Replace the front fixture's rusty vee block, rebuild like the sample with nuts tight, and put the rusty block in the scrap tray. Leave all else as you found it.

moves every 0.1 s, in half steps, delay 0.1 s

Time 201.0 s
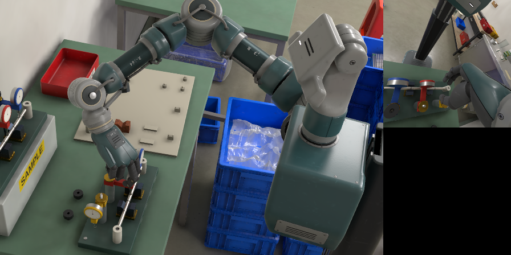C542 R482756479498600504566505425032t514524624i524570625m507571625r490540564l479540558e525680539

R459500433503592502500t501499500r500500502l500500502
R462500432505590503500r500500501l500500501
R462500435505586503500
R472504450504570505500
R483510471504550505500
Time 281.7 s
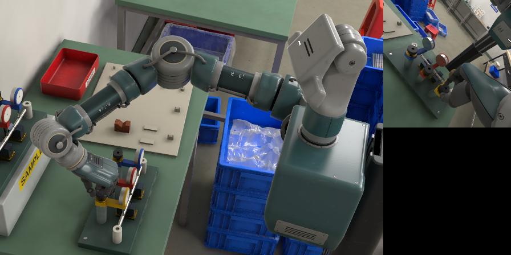C542 R474766477500600500600500494011t515529624i515564625m507544563r490543556l478542551e512697520

R501502498499608502500
R501502498500608500500
R501500498500606500500
R499500497499606502500
R499500497499606502500
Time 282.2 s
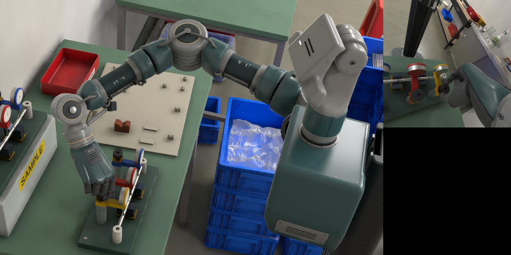C542 R474766477501600501549500413011t515529624i515564625m507544563r490543556l478542551e524695542

R499500497499606502500
R499500497499604502500e544432532
R500500496499598502500
R500498496499572502500
R499498497499532502500
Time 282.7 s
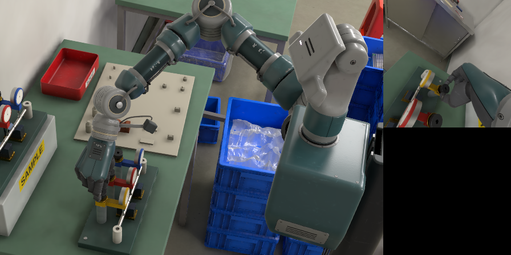C542 R474766477500600500458500409011t515528624i515564625m507544563r490543556l478542551e534676547

R499500497500508500500
hold
Rt503513497i502488497
R501498498500494500500t501506499i501494499
R501500498500484500500t499500500i499500500
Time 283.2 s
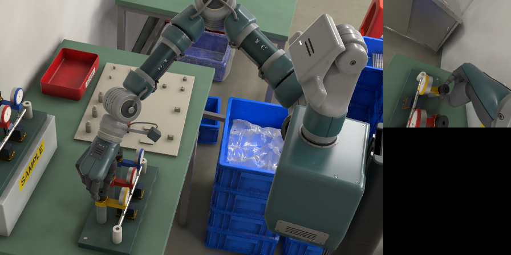C542 R474766477500600500452500413011t515528624i515564626m507544563r490543556l478542551e534675547

R501500498500456500500t500499500i500501500
R501500498502422501500t499499500i500502500
R501502498500400500500t499498500i500502500
R503502495500394500500t500497500i500502500
R505500496500392500500i500501499
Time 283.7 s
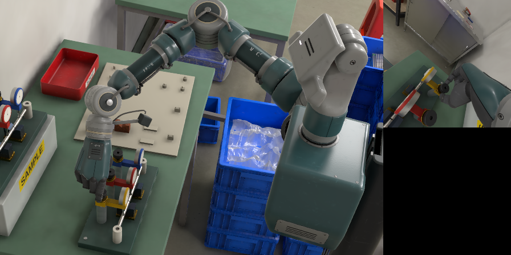C542 R473766477500600500512500401015t515525625i515567626m507544563r490543556l478542551e527694546

R505498496500392500500m500500501r500499501l500500501
R504500498503392499500i500501500m500499505r500498504l501498503
R503500499503392499500t500501499m500500506l501497504
R503500499502392501500t500501500m499500506r500499506l500499503
R503500499502392501500m499500502r500499505l500500502e467492419
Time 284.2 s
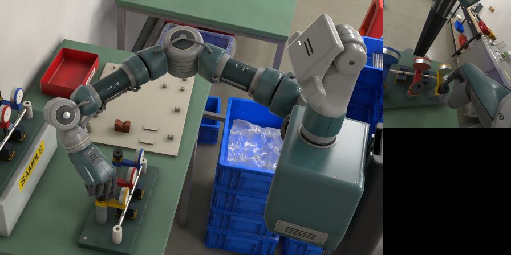C542 R474766477500600499590499457017t515524624i515569626m507544568r490541560l479540554e514699526

R503500499503392502500m500500502r500499504l500500502
R503498499503392502500m500500502r500500502
R503498499503392502500r500500502l500500502
R500498500503392502500m500500502
R500498500502394501500m500500502l500500502
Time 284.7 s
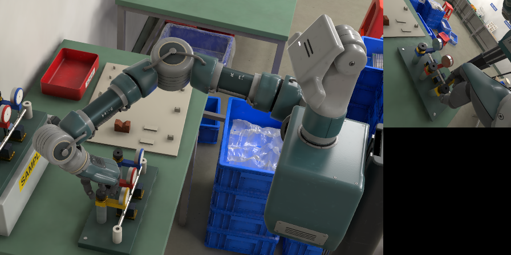C542 R474766477500600499585501553017t515525625i515569626m506544571r490540565l478540557e510694513

R501498498502394501500m500500502
R501498498502392501500m500500502l501500501
R501500498500392500500l501499501e513458517
R501500498500394500500
R501498498502394501500
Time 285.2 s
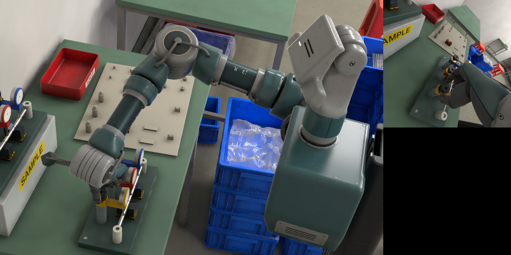C542 R473766477500600499500501600017t515525625i515569626m506543574r490540566l479539559e513684517

R501498498502394501500
R501498498500394500500e533486572
R501500498500394500500e539508587
R501500498499394502500
R501498498499394502500
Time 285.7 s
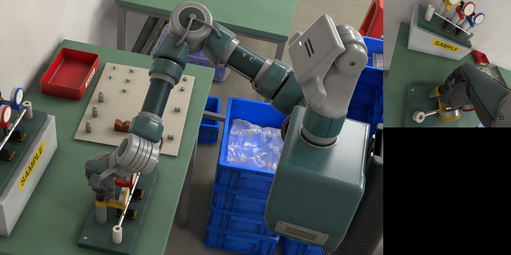C542 R473766477501600500415500553017t515525625i515569626m506543574r490540566l479539560e523681536

R502498497500394500500
R502498497500422500500
R499498497499466502500
hold
hold
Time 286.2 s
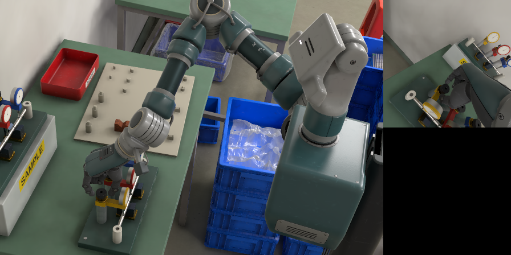C542 R474766477500600500400500490017t515525625i515569626m506543574r490540566l479539560e531680546

hold
hold
Rt500504500i500496500
R503500499t500506500i500494500
R503500499500504500500t500506500i500494500
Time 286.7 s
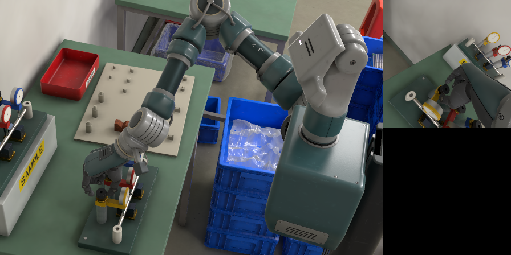C542 R473766477500600500400500491014t515526625i515567626m506543574r490540566l479539560e531680547

R501500498500506500500t500500499
R501500498500508500500t500508497i501490497m500500499r500500499l500500499
R501500498500510500500t501517495i503483494m500500497r500500497l500500497
R501500498500522500500t502523493i504479492l501500497e489496487
R501500498500558500500m500500497r500500497
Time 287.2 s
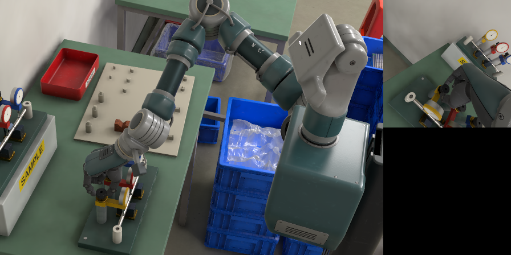C542 R473766477500600500400500499010t515528624i516563625m507544572r490540564l479539558e530680545

R501500498501590498500m500500497r500500497l501501497
R502500497501604498500m500500497e447508426
R501500498501606498500t504522493m500500497r500500497l500500498
R503500499500606500500m500500497r500500497l500500498
R503500499500606500500
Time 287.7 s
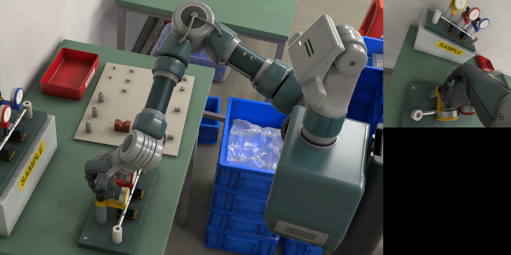C542 R473766477500600499434501575010t513529624i517563625m507544568r491540560l479539554e518684527

R503500499501606498500t505522493m500500497r500501498l500501498
R503500499501606498500
R503500499501604498500e479520450
R503500499501604498500t505523493m500501498r499501499l500501499e485510456
R501500498500606500500
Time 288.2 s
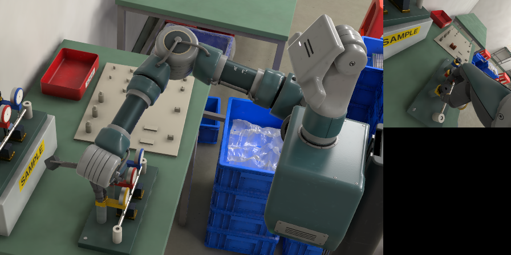C542 R474766477500600500527500596010t514528624i517563625m507544564r491541557l479540552e511690514

R501500498500606500500
R503500499500606500500r500502499l500501500
R503500499500604500500
R503500499500604500500
R503500499500606500500
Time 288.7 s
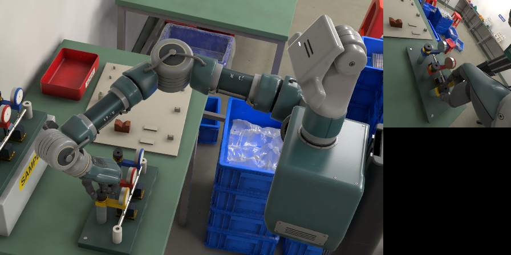C542 R474766477500600500595500530010t515529624i517563625m507545563r490543556l478542551e511698516

R503500499500606500500e520512556
R503500499500606500500
R503502499500606500500t506522493
R501500498499606502500
R501500498499606502500
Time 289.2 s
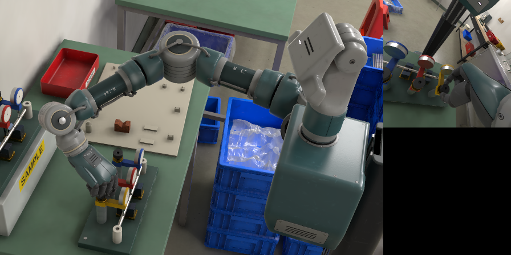C542 R474766477501600500577499436010t515529624i517564625m507545563r490543556l478542551e519700535

R503500499499600502500
R503500499499582502500
R501500498499566502500
R501500498502558501500
R501500498501554503500
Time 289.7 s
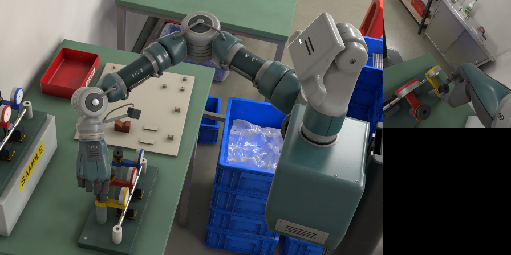C542 R474766477501600499509499400010t515529624i517564625m507545563r490543556l478542551e530695550

R501498498499554502500
R501498498499556502500
R502500497500556500500t507522493
R502498497500550500500
R502498497502530501500
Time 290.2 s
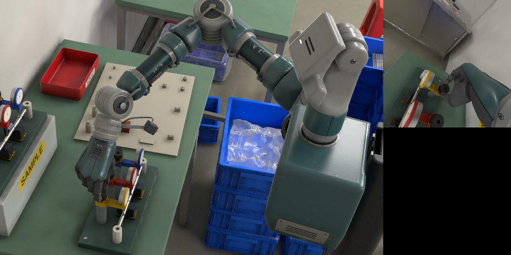C542 R474766477501600499459500409010t515529624i517564625m507545563r490543556l478542551e535683552

hold
R501498498500502500500
hold
Rt506516495i500486495
Rt502505499i500496499
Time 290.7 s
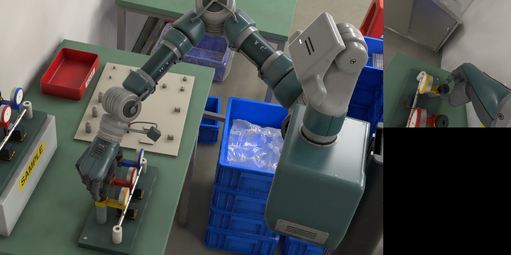C542 R474766477500600500452500412010t515529624i517564625m507545563r490543556l478542551e535681551

Rt500499500i500501500
Rt500499500i501501500
Rt500498500i500501500
R502498497t500498500i500502500
R502492497t501494500i500506500m500499502r500499502l500499501
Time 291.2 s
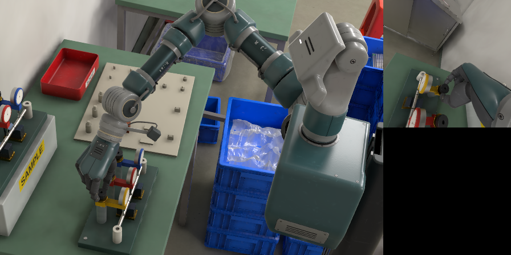C542 R474766477500600500451500413014t514526624i517567626m507545563r490543556l478542551e535681551

R502476497t501495500i499505500m500499506r500498504l500498503
R502462497m500498507r500499503l501498506
R502458497m500499507r500499506l500499504
R502460497i499500500m500500505l500500502
R502476497m500501504r500500503l500500502
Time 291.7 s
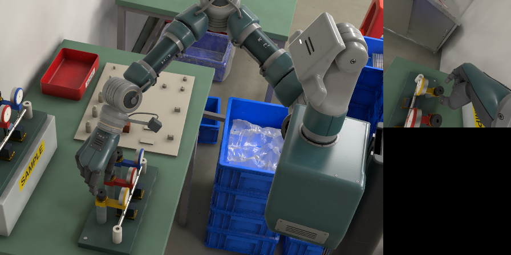C542 R474757477500600500451500413021t515521624i516572626m507543572r490541563l478540556e538676552

Rr500500502
R501500498r500500502
Rl501500501
B500499500
B501493500
Rl500499501 B502483500
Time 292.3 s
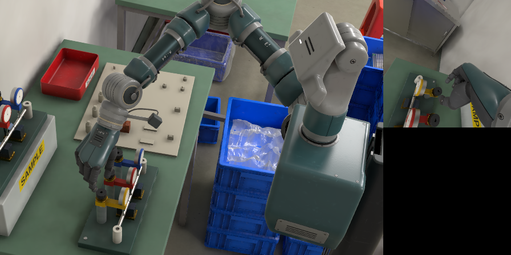C542 R474756477500600500451500413021t515521624i515572626m507543574r490541565l479540558e538676553

B503472500
B504462500
B505456500
B505453500
B505453501
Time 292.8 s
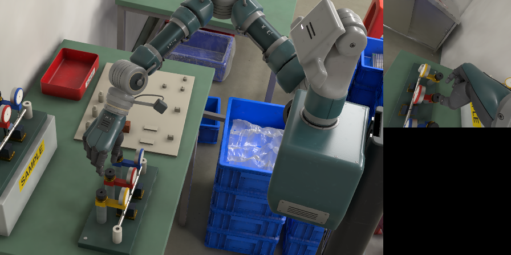C542 R477756495500600500451500413021t515521624i515572626m507543574r490541565l478539559e542676573

B505456501
B504463500
B503471500
B502481500
hold
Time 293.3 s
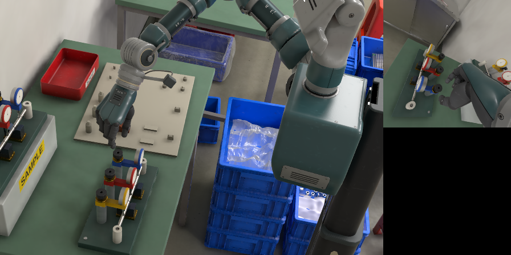C542 R481756516500600500451500413021t515521624i515572626m507543574r490541565l478539559e545676591

hold
hold
hold
hold
hold
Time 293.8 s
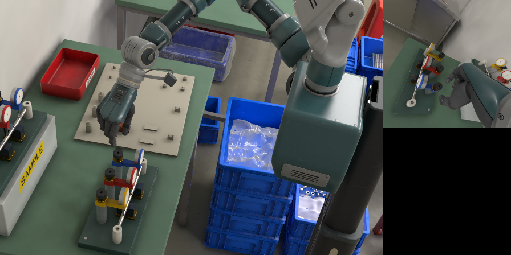C542 R481756515500600500452500413021t515521624i515572626m507543574r490541565l478539559e546676591

hold
hold
hold
R502506508502478501500
R501512522501454503500
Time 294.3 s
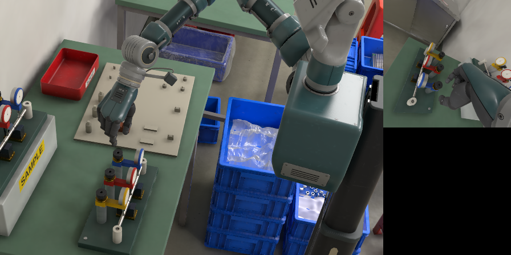C542 R482756516500600500453500412021t515521624i515572626m507543574r490541565l478539559e545679592

R501520533501432503500
R502524539502418504500
R502524539504410505500
R501524540506406506500
R501524540506404506500
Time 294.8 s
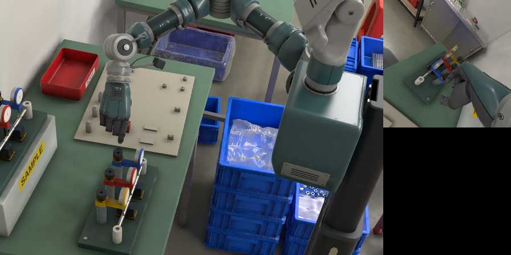C542 R481762527496600500522501402021t515521624i515572626m507543574r490541565l478539559e540696591

R501526540507404504500
R502526543509406505500
R502524543511406505500
R502524543513406506500
R501524540513406506500e473490463
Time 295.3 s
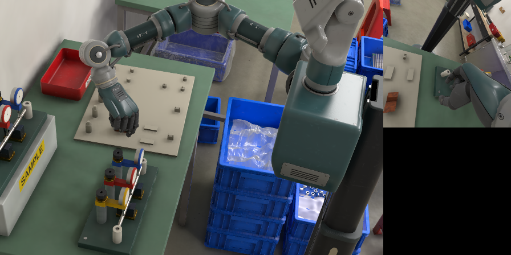C542 R481769539491600500589508455021t515521624i515572626m507543574r490541565l478539559e531700581

R500524542514406504500
R500522542516406505500
R502524543516406505500
R501522545516406505500
R499522544516406505500
